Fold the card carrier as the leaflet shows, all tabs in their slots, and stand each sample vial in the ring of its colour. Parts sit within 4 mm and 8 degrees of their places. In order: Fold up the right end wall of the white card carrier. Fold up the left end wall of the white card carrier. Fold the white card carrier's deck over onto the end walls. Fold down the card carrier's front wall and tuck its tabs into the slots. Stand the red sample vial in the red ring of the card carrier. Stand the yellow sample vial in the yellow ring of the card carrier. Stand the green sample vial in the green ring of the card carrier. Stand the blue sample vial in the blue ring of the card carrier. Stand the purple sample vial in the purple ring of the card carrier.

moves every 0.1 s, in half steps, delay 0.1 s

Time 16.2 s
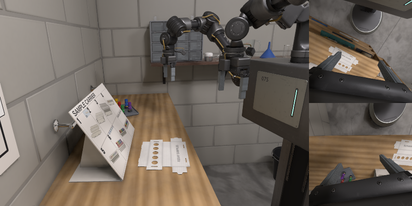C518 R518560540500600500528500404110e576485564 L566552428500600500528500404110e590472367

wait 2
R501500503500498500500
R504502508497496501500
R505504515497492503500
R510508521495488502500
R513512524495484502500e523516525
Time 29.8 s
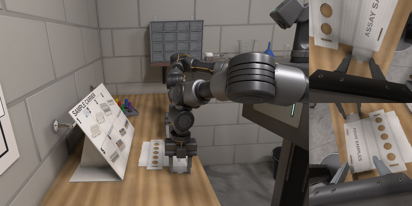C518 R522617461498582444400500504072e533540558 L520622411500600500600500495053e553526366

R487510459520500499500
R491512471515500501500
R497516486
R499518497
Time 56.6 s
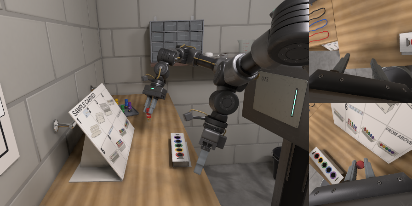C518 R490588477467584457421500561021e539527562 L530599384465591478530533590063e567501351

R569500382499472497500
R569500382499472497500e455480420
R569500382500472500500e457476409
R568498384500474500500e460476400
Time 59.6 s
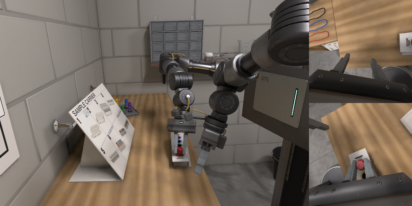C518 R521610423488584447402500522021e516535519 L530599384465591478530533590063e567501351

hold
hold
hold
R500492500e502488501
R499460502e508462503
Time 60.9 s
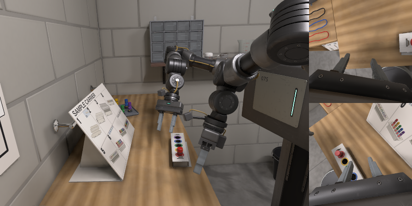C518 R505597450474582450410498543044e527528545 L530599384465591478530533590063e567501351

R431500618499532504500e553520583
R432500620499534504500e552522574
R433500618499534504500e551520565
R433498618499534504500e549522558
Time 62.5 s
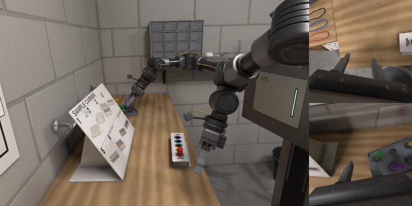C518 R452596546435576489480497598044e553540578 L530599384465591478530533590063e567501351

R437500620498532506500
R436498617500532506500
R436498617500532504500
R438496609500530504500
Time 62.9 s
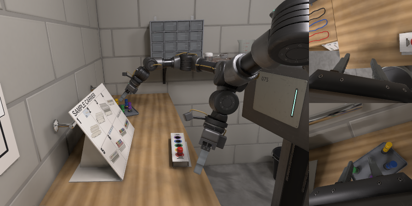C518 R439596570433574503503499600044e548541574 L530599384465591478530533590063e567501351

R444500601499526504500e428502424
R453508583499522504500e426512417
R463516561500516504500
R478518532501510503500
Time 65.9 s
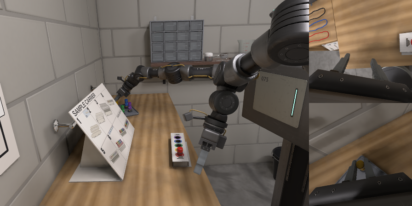C518 R425607595433572517525500597021e527552549 L530599384465591478530533590063e567501351

R509418486500498500500e510444512
R515448476500494500500e533462544
R518474468501492498500e547482569
R518480468500490500500e548496567
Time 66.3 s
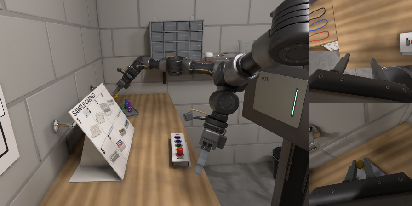C518 R427593593432572516524500597021e529542553 L530599383465591478530533590063e567501351

R518480468500490500500
R519484466498490499500
R523488455498488499500
R540494425498480499500e550518555
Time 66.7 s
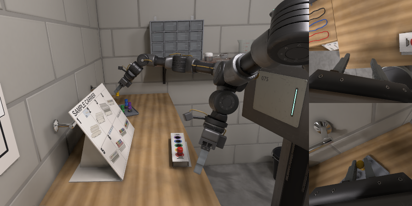C518 R431589587432572512517499598021e538542564 L530599384465591478530533590063e567501351

R556498401500474500500
R565498386500468500500
R568500380498466499500
R568500378498466499500
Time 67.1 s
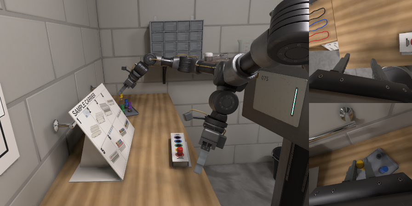C518 R440588569430572502502499600021e549545575 L530599384465591478530533590063e567501351

R566502379498466499500
R568504380498464499500
R568504380499464497500
R568502380499464497500
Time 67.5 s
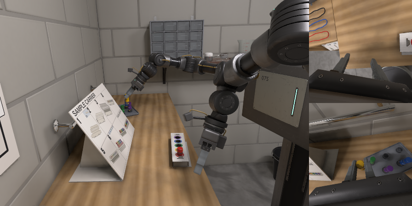C518 R454588545432572485478499598021e556546581 L530599384465591478530533590063e567501351

R566502377499464497500
R568504378499464497500e499496497
R570502379498464499500e492494493
R569500381498464499500e486494491
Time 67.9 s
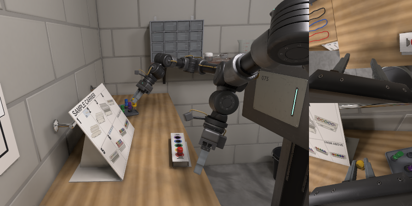C518 R467588521437572470456499590021e557546581 L530599384465591478530533590063e567501351

R570502379499464497500
R568502378499464497500
R570504379499464497500
R569502381499464497500
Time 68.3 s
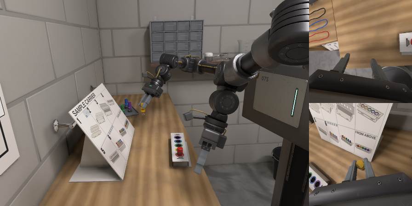C518 R481588498447572456435499576021e553546578 L530599384465591478530533590063e567501351

R571500383498464499500
R571500383500464500500e449492454
R571500383500466500500e444486443
R571498381501466498500
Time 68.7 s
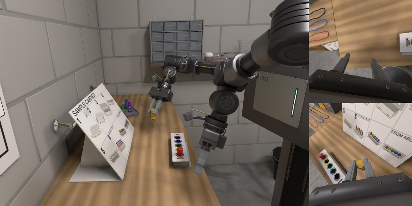C518 R495588475459572444419499558021e544545571 L530599384465591478530533590063e567501351

R570500385499468497500
R572500386498468499500
R571504388498468499500
R567514393500470500500
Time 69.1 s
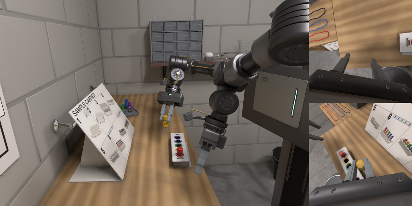C518 R509588451473572436408500539021e531543556 L530599384465591478530533590063e567501351

R557528408500476500500e454510415
R536544443500484500500e474526450
R518550475e489534479
R506538496
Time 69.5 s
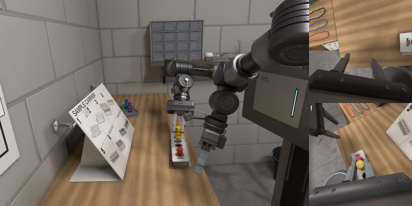C518 R521593433484572433403500523021e522546540 L530599383465591478530533590063e567501351

R502518501
hold
hold
hold
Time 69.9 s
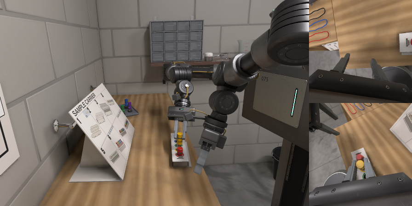C518 R521598432485572432402500522021e522550540 L530599384465591478530533590063e567501351

hold
R498504499
R497510497
R497522497
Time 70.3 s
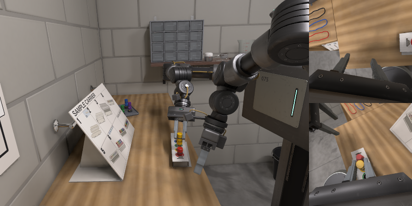C518 R521598432485572432402500522021e522550540 L530599384465591478530533590063e567501351

R499534497
R500540500
R500540500
R500532500
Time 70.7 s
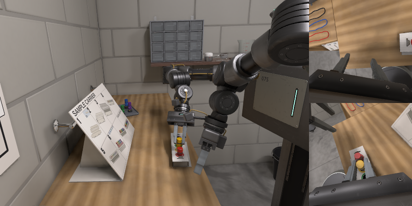C518 R521605432485572432402500522021e522554540 L530599384465591478530533590063e567501351

R500520500
hold
hold
R500500500
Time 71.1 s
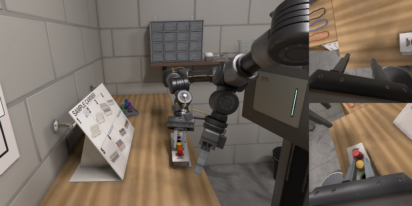C518 R521609432485572432402500522021e523558540 L530599384465591478530533590063e567501351

hold
hold
R500500500500500500523
hold
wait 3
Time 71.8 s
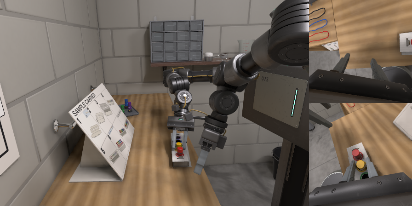C518 R521609432485572432402500522038e523558540 L530599384465591478530533590063e567501351

hold
R502478501
R500442500
R487424519500504500500
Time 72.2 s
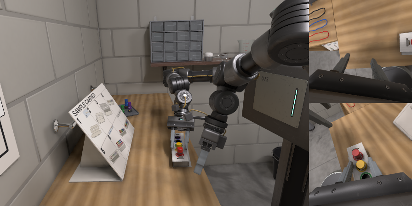C518 R521608432485572432402500522044e522558540 L530599384465591478530533590063e567501351

R465438553503514499500
R445464586503524497500e538466571
R434486606503528497500e547480581
R430498610504530495500e551492581
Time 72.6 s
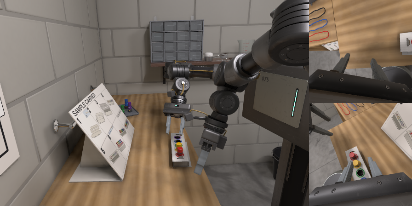C518 R515596441480573435405501530044e526548548 L530599383465591478530533590063e567501351

R429500612504530495500e554496573
R430502610503532497500e552500566
R431502611503532497500e551496557
R430498610503532497500
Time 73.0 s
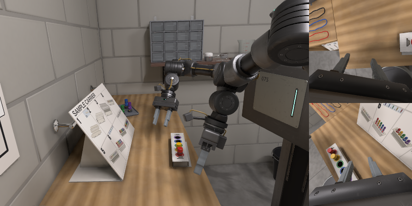C518 R500596464469575442413503550044e537547563 L530599384465591478530533590063e567501351

R431502611504532495500
R430500610505532498500
R431500611505532498500
R431500611505532498500
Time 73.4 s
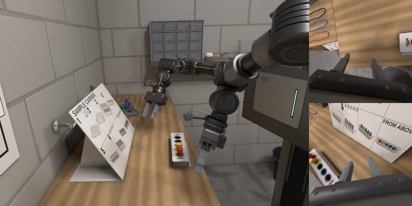C518 R486596486459577452426503568044e545547572 L530599384465591478530533590063e567501351

R431500613504532495500
R431502611504532495500
R431502611505534498500
R431500611505532498500e502490501
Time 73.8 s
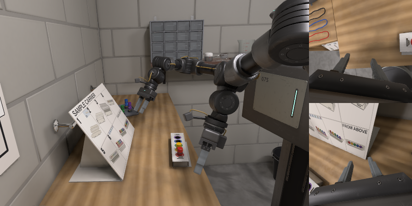C518 R472596509452580463443504582044e549547576 L530599384465591478530533590063e567501351

R431500613505532498500
R431498613505532498500
R432500609505532498500
R432500609505532498500
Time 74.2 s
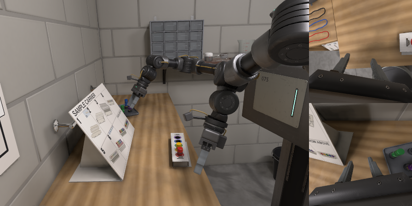C518 R459596532448582477462502593044e549545575 L530599384465591478530533590063e567501351

R435500608505530498500
R445506593503526497500
R458516568503518499500
R473522539504512500500
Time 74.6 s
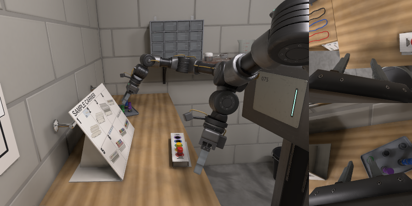C518 R446597553446584489482501598044e543544570 L530599384465591478530533590063e567501351

R487518517
R496508500502502501500
hold
hold
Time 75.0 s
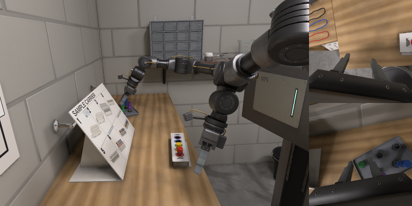C518 R443601558446584493487500599044e541545567 L530599384465591478530533590063e567501351

hold
R500500500
R500504500
R500522500
R501542498
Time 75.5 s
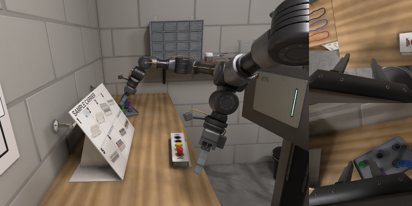C518 R443601558446584493487500599044e541545567 L530599384465591478530533590063e567501351

R501546498
R500532500
R500514500
hold
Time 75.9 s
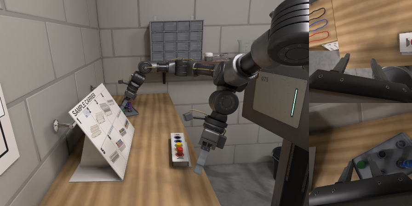C518 R442608558446584493487500599044e541549568 L530599384465591478530533590063e567501351

hold
hold
R500500500500500500472
hold
hold
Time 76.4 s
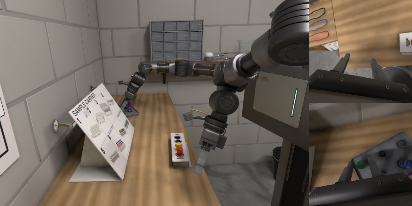C518 R443609558446584493487500599044e541549568 L530599384465591478530533590063e567501351

hold
hold
hold
R500496500500500500492
R500482500
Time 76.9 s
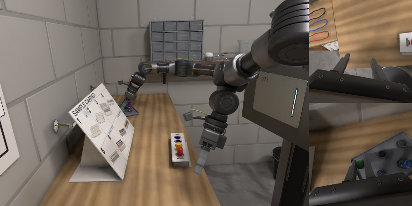C518 R443609558446584493487500599021e541549568 L530599384465591478530533590063e567501351

R503462497
R513436481500494500500
R525420462500490500500
R544438431500480500500
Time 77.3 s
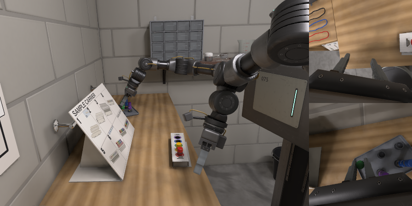C518 R444600556446584492485500599021e541546568 L530599384465591478530533590063e567501351

R562472408500474500500e527488525
R572494392500468500500
R572500390499466497500
R573500388499466497500
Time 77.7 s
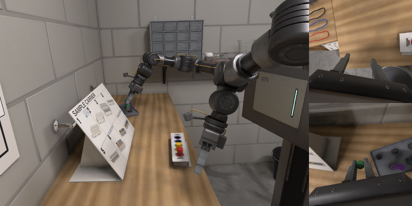C518 R456594537448584483467499594021e546543573 L530599384465591478530533590063e567501351

R575502389499466497500
R575500389498466499500
R575500389498466499500
R575500389499466497500
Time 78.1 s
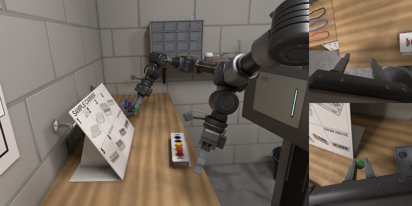C518 R471594516453584471447499585021e548544575 L530599384465591478530533590063e567501351

R576500387499464497500e482494485
R576500387499464497500e476492478
R575500389500464500500e472490473
R575500389500466500500
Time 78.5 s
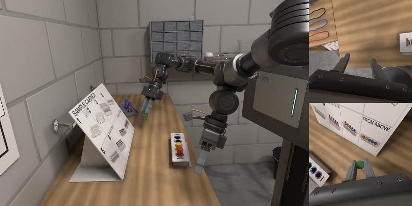C518 R485594494462584461428500570021e545543572 L530599384465591478530533590063e567501351

R577500390498466499500
R577500390499466497500
R576500392499466497500
R576498392501466498500
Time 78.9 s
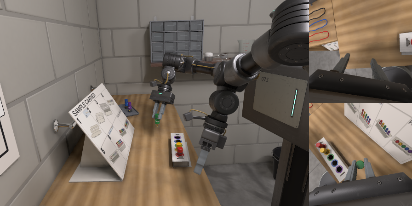C518 R501594472472584453414500551021e537542564 L530599384465591478530533590063e567501351

R576498392500466500500
R573500395500468500500e450488422
R567504403498472499500e457492420
R553516426498478499500e468502437
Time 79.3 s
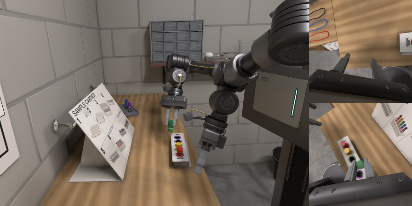C518 R515594451483584449405500530021e527541548 L530599383465591478530533590063e567501351

R538530450498486499500
R516528478500492500500
R505516493
R500504500
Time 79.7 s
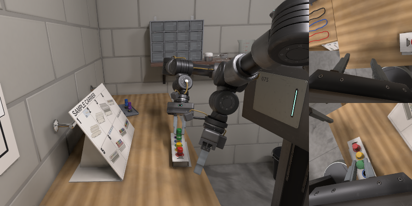C518 R522598442488584447402500521021e522542538 L530599384465591478530533590063e567501351

hold
hold
R498504499
R498512499
R498522499
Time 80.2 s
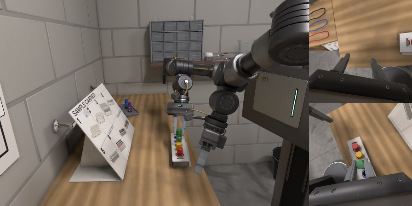C518 R522599442488584447402500521021e522543538 L530599384465591478530533590063e567501351

R500532500
R500540500
R500542500
R500532500
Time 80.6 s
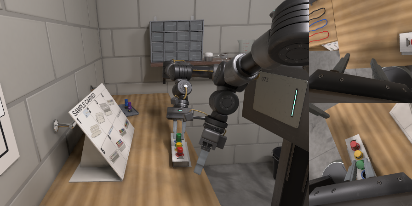C518 R521605441488584447402500521021e521547538 L530599384465591478530533590063e567501351

R500518500
R500508500
hold
hold
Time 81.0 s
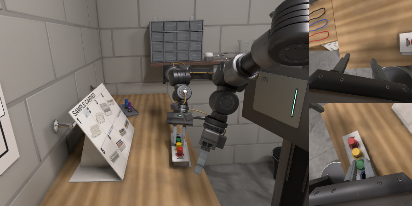C518 R521610441488584447402500521021e521551538 L530599384465591478530533590063e567501351

R500500500500500500523
hold
hold
hold
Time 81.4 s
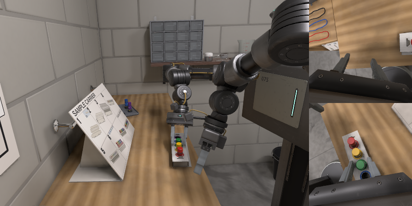C518 R521610441488584447402500521044e521551538 L530599384465591478530533590063e567501351

R502492501
R500458500
R495426509500502500500
R478428543500510500500
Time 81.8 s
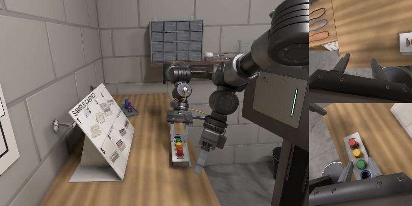C518 R521605442488584447402500521044e521549539 L530599384465591478530533590063e567501351

R456456584500518500500
R442480613500524500500e557492600
R436496621500528500500e563502600
R437500620500528500500e567502591
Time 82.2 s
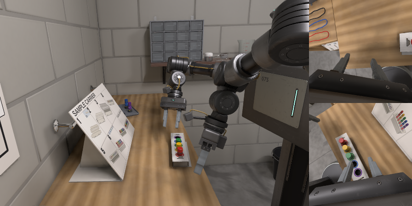C518 R512596459481584449406500534044e528543552 L530599384465591478530533590063e567501351

R438500618500528500500
R438500618500528500500
R436500621500530500500
R438500622500530500500
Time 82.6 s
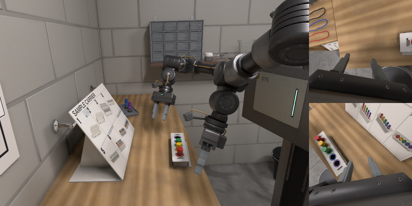C518 R499596483472584453414500552044e542544569 L530599383465591478530533590063e567501351

R439500620502530501500
R438500618502530501500
R438500618502530501500
R436500621500530500500
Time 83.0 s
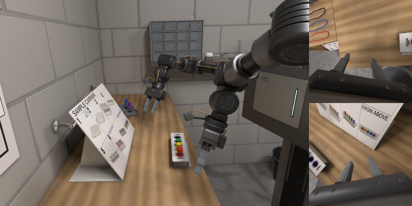C518 R487596507463584460427500568044e552546578 L530599384465591478530533590063e567501351

R438500622500528500500
R438500622502530501500e518492509
R439498618502530501500
R437496620502530501500
